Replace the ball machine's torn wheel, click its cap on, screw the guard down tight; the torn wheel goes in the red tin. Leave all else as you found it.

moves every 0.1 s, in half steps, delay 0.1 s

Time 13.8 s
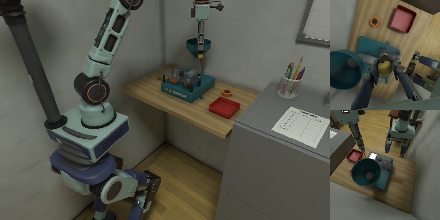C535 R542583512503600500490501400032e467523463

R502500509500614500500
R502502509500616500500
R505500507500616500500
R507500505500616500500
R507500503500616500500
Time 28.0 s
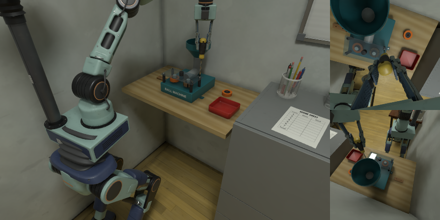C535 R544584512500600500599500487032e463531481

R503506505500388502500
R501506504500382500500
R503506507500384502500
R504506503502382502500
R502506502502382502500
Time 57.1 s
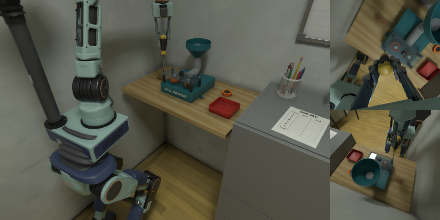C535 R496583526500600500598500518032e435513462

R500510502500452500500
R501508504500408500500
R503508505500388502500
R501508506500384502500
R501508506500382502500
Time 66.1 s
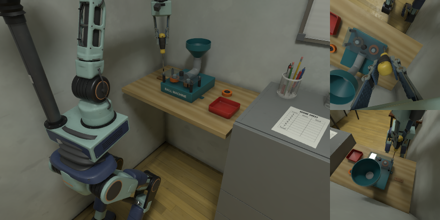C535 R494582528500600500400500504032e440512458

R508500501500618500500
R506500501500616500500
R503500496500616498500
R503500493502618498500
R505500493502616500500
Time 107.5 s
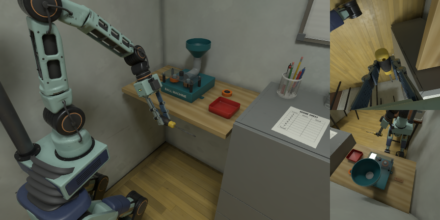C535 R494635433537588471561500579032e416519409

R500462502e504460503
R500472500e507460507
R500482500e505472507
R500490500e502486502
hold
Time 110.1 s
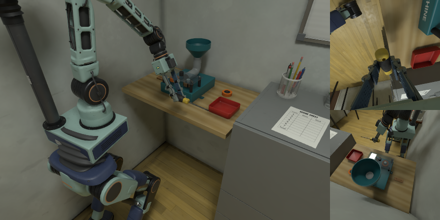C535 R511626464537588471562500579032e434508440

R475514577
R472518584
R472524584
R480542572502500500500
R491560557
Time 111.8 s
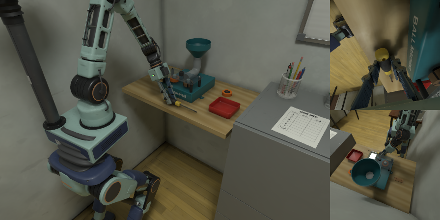C535 R504649492537588471562500579032e448518467

R500506500
R500506500
R500506500
R500506500
R500500500
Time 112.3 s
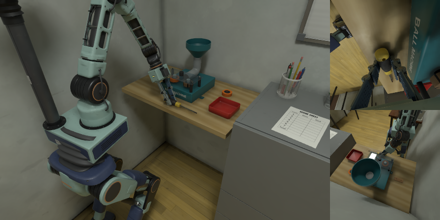C535 R504650492537588471562500579032e448519468

hold
hold
hold
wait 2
R500500500500500500515
hold
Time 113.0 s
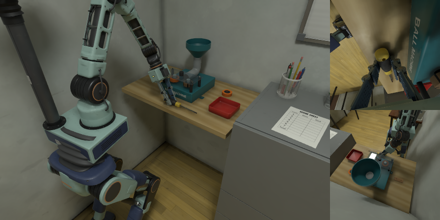C535 R504650492537588471562500579032e448519468

hold
hold
hold
hold
R500480500
R500460498
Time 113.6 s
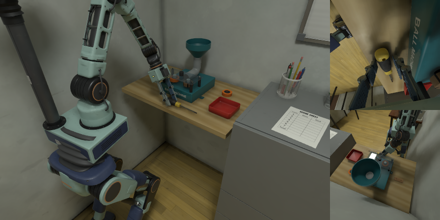C535 R504650492537588471562500579047e448519468

R498450498
R500452502500500500496
R498450510501496504500
R497446518504492509490
R493432527509486516500
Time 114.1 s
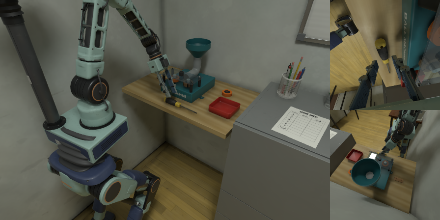C535 R504636493536589473560500580041e444514460

R491418537511482518491
R488410551514480523500
R484418564514478525490
R481448580513476527500
R477478591513476527497
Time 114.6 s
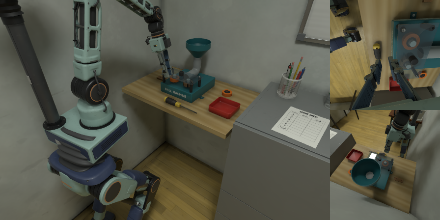C535 R500615507521597489544500590021e439510449

R479496588509478526500
R482504576508480522500
R488512551507486516500
R492516529504490511500
R496512511503496507500
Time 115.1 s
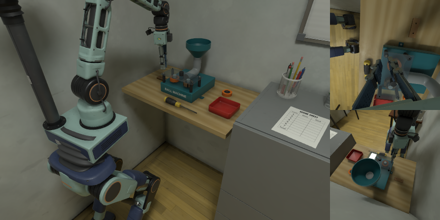C535 R495615526502600499528501596020e447514458

R499506504
hold
hold
R500518498500500500497
R500532498
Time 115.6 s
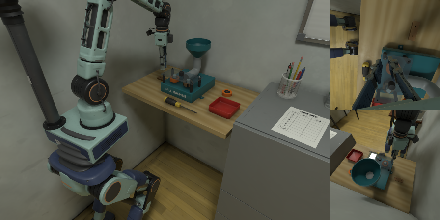C535 R495616527500600500527500596020e448515459

R502534500
R500524500
R500512500
hold
hold
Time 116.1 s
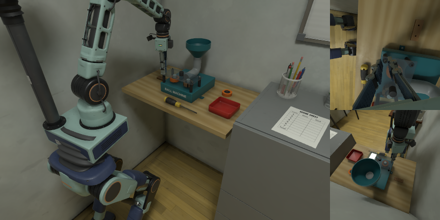C535 R495623526500600500527500596017e450516461

R500500500500500500490
hold
hold
hold
hold
hold
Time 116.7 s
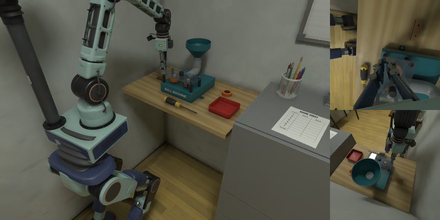C535 R495623527500600500527500596008e450516461

R500498500
R500494500
R500494500
hold
hold
R500490500
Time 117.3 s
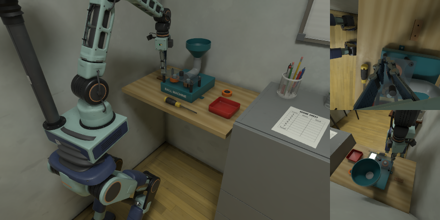C535 R495622527500600500527500596008e450516460

R500482500
R500474500
R501474504
R500484522500496500500
R501494547500492500500
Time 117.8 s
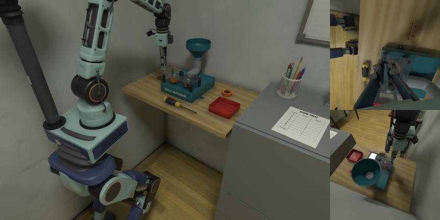C535 R495616527500600500526500596008e449515459

R502502574500488500500
R505506593500486500500
R502524596500486500500
R503546590502488498500
R503568572502490498500e530548555
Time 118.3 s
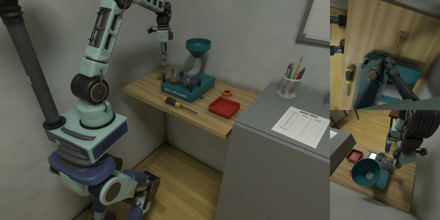C535 R496619549500600499515501599008e455524473

R502582553502492498500
R501582539502494500500
R499570528
R501552516502498498500
R500538508
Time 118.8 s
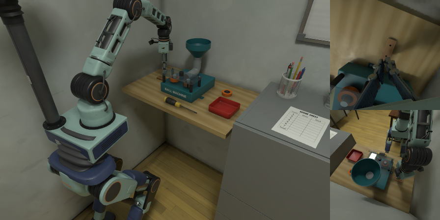C535 R496639561500600499509501600008e462536486

R500518502
hold
hold
hold
hold
R500504500
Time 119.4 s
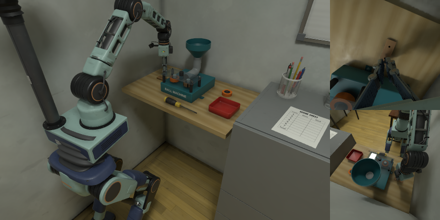C535 R496643562500600500509500600008e462538488

R500510502
R500512500
R500512500
R500510500
R500512500
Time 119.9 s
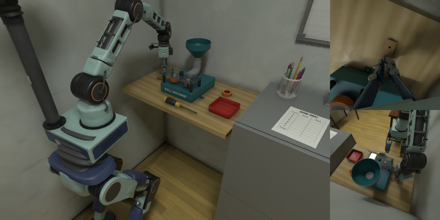C535 R496645562500600500509500600008e463539489

R500512500
R500512500
R500512500
R500510500
R500506500
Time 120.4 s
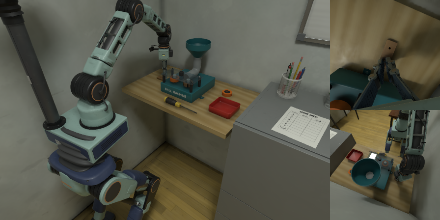C535 R496648562500600500509500600008e463540490

hold
hold
R500500500500500500510
hold
hold
hold
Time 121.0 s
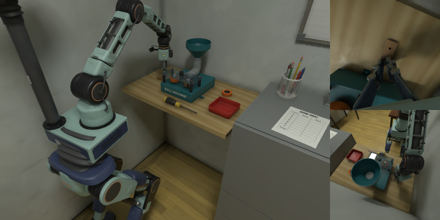C535 R496649562500600500509500600016e463540490

hold
hold
hold
hold
hold
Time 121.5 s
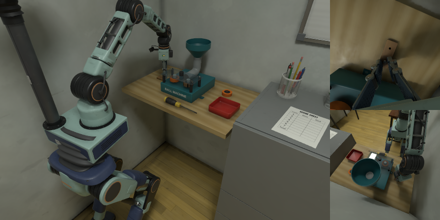C535 R496649562500600500509500600018e463540490

hold
R500486500
R500468498
R501454486500504500500
R499446471500506500500
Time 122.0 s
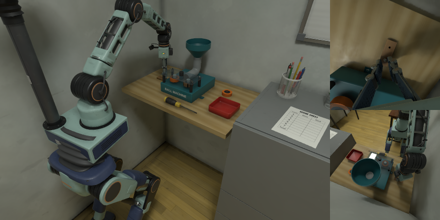C535 R496644561500600500509500600018e463539489

R500428455500510500500
R501412443500512500500
R504404436500514500500
R509406430498516502500
R525422423498516502500
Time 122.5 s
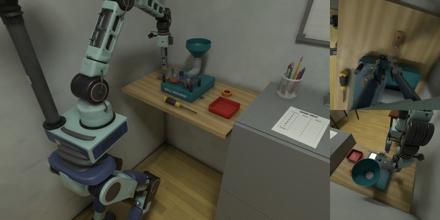C535 R497622547501600501520499598018e457525475

R544440415498516502500
R559462411500516502500
R572482412500516502500
R581496415498514500500
R588500421498514500500e531504477
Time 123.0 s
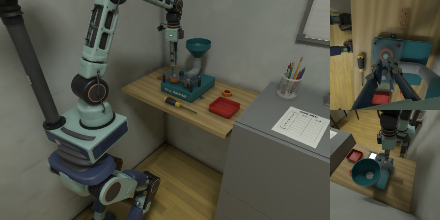C535 R511611524500600501534499594018e454518461

R596504435498516500500
R603508450498516500500
R596514477498514500500
R584516495500512500500
R558520503500510498500
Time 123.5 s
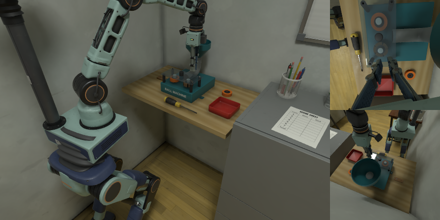C535 R537613511499600500547500588018e466523460

R532522504500506498500
R511514504
R504504503500502498500
hold
hold
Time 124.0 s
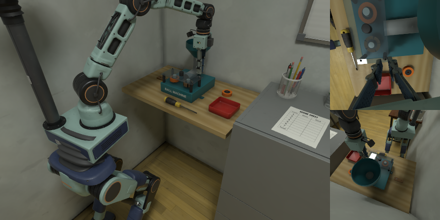C535 R544616512500600500551500586018e473528463

R500516500
R500530500
R500532500
R500522500498500500500
R500512500
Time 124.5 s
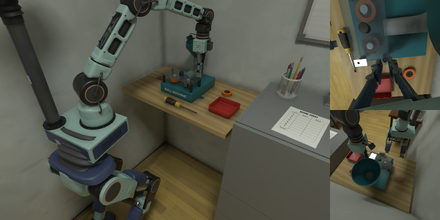C535 R544621512500600500551500586018e473528464

hold
hold
R500498500500500500489
hold
R500500500
hold
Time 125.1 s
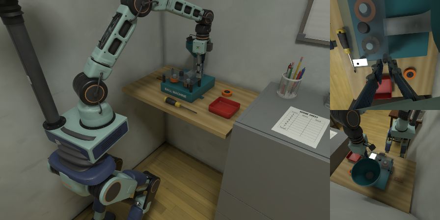C535 R544622512500600499551501586011e474529465

hold
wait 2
R500498500
R500494500
hold
hold
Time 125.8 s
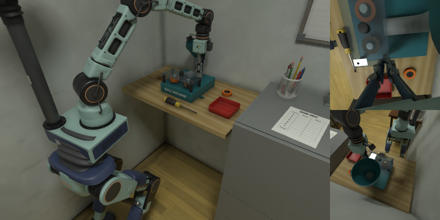C535 R544621512500600499551500586008e473529464

hold
R500490500
R500482500
R500474500
R496472499500498500500
R476476500500494500500
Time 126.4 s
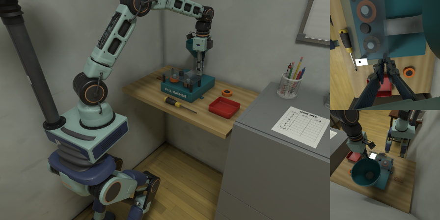C535 R544618512500600499551501586008e473528464

R451482501500490500500
R425480508500484500500
R407478517500478500500
R400480534500476500500
R401486549500476502500
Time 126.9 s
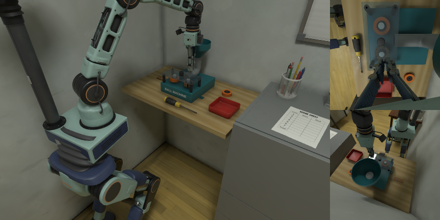C535 R529612514501600500540500592008e462520460

R409492564500478502500
R415496574500478502500
R420500581500478502500
R426506582500480502500
R432518583500480502500e504516535
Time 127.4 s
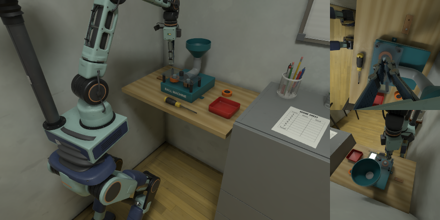C535 R504610531501600500520500598008e453518463

R439534586502482500500
R458554584502486500500
R471570580502490502500
R486582575502492500500
R493584568502494500500
